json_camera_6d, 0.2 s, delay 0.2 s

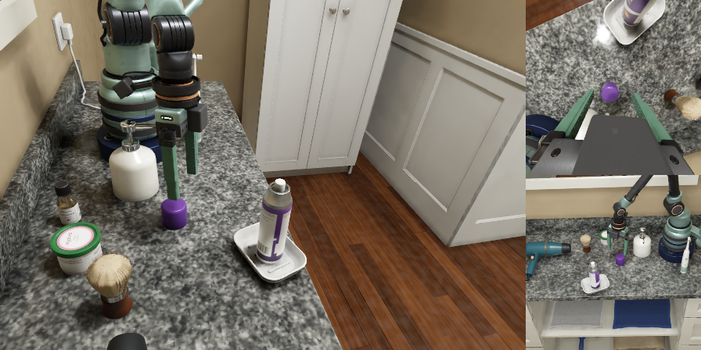R -135 7 603, -6 85 52, -19 50 -84, 72. Camera 466, 9 -82 -57
{"arm": {"position": [-0.135, 0.007, 0.603], "rotation": [0.980, 0.148, -0.136, -0.193, 0.501, -0.844], "gripper": 0.072}}

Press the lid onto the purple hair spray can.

{"arm": {"position": [-0.157, 0.022, 0.621], "rotation": [0.986, 0.158, -0.057, -0.137, 0.555, -0.820], "gripper": 0.072}}
